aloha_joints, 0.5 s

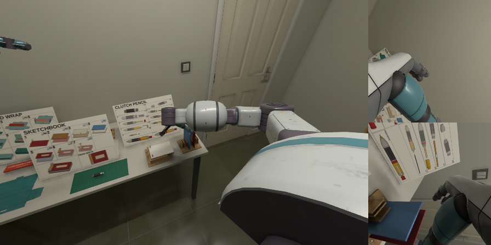R joints 52 65 -60 110 16 -99 45, 593 -530 198, -24 -64 -73, 94 -34 0, 85, tips 22 -13 152, 22 129 153, 9 54 93. L joints 63 13 -18 118 26 -89 98, 717 18 692, 47 -83 -30, -86 -51 4, 119, tips 21 14 152, 30 -130 154, 6 -130 154. Torso joints 567. Base. Head -42 38. Camera 93 -58 759, 58 -52 -62, -67 -74 0
[1.099, 0.234, -0.317, 2.065, 0.453, -1.557, 1.718, 1.00, 0.021, 0.014, 0.152, 0.030, -0.130, 0.154, 0.006, -0.130, 0.154, 0.909, 1.127, -1.055, 1.928, 0.282, -1.720, 0.787, 0.71, 0.022, -0.013, 0.152, 0.022, 0.129, 0.153, 0.009, 0.054, 0.093, 0.567, 0.000, 0.000, 0.000, -0.734, 0.671]

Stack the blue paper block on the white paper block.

[1.098, 0.234, -0.316, 2.064, 0.453, -1.556, 1.718, 1.00, 0.021, 0.013, 0.152, 0.030, -0.130, 0.154, 0.006, -0.130, 0.154, 0.916, 1.116, -1.072, 1.918, 0.249, -1.748, 0.761, 0.71, 0.022, -0.014, 0.152, 0.022, 0.129, 0.153, 0.009, 0.054, 0.092, 0.567, 0.000, 0.000, 0.000, -0.734, 0.671]
